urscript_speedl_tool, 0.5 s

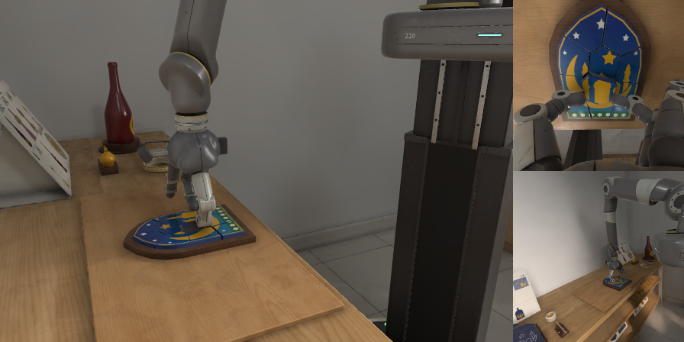R -121 338 755, -1 100 2, -37 -2 93, 40, tips 0 -33 158, 30 119 162, 0 31 160, -30 115 165. Camera 387, 0 31 95, 100 1 0

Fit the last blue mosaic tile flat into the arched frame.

speedl(in_tool([0.000, -0.002, 0.008, 0.00, 0.00, 0.01]), a=5)
rq_move(213)
set_thumb([0.000, 0.000, 0.000])
set_index([0.000, 0.000, 0.000])
set_middle([0.000, 0.000, 0.000])
set_ring([0.000, 0.000, 0.000])
